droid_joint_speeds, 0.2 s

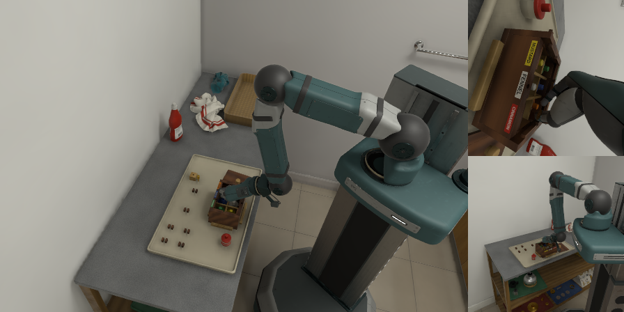R joints 62 74 124 -77 -68, 248 -407 84, -22 -77 -60, 97 -24 -5, 6, tips 16 33 124, 16 62 126, 6 44 71. Torso joints 771. Base. Camera 810 160 1047, -51 -49 -70, -74 67 6

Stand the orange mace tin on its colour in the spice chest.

[-0.05, -0.30, 0.27, 0.06, 0.00, 0.94, 0.000, 0.000, 0.000, 0.000, 0.000, 0.000, 0.000, 0.000, 0.000, 0.001, 0.000, 0.000, 0.00]
